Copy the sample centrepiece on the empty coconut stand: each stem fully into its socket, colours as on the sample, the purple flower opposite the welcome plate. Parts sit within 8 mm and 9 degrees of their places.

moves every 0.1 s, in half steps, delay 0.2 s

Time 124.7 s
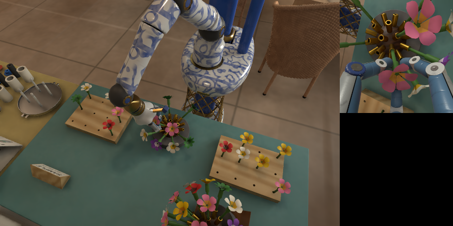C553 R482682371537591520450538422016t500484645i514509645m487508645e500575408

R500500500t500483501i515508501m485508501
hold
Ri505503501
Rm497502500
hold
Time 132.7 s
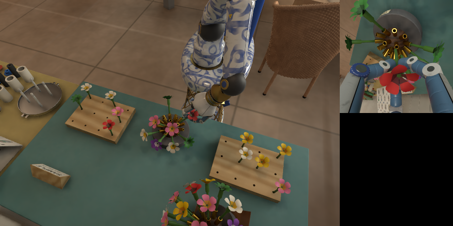C553 R514672373456588516474505403008t500490645i511506646m488506646e543556418

R493512503
R491512502498500500500
R487512502
R487512502
R487512502m515499493
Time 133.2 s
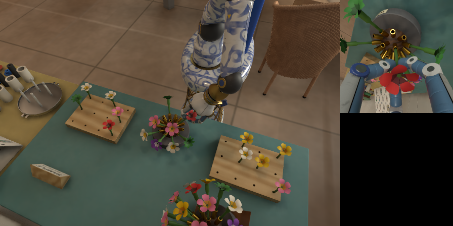C553 R513675374456589512476502403008t500490645i511506646m488506645e543556418

R489518504
R491522506t500501499i485498493m514499494
R493522505t500499500i489499495m509499496
R493518505
R493510503m510499496
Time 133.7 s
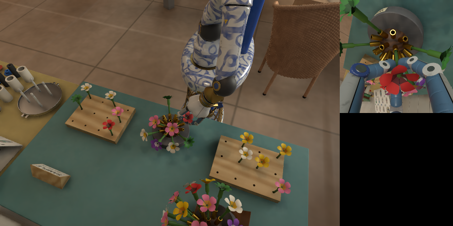C553 R510680375456589513476502403008t500490645i511506646m488507645e543558414

Rt500504498i492496496m508496496
Rt500505498i490495496m510496496
Rt500506497i489495494m511495495
R500504500t500504498i491496496m509497496
R503506496t500501500i497499499m503499499
